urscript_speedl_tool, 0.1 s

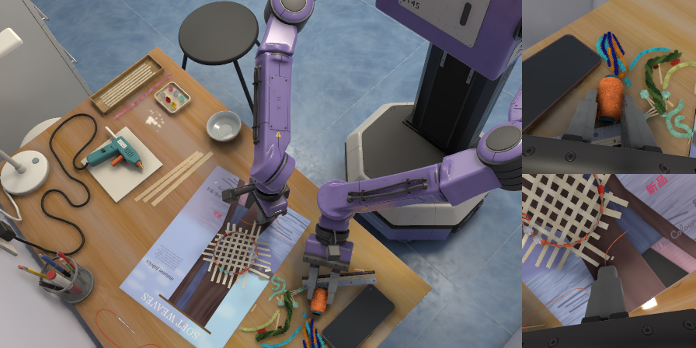R -120 1086 456, -19 98 -10, -45 0 89, 0. L 1 1081 271, -21 64 -74, -96 0 27, 31. Camera 1103, -10 88 46, 99 12 0

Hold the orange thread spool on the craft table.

speedl(in_tool([0.000, 0.000, 0.000, 0.00, 0.00, 0.00]), a=5) # right
rq_move(255) # right
speedl(in_tool([0.000, 0.000, 0.000, 0.00, 0.00, 0.00]), a=5) # left
rq_move(255) # left
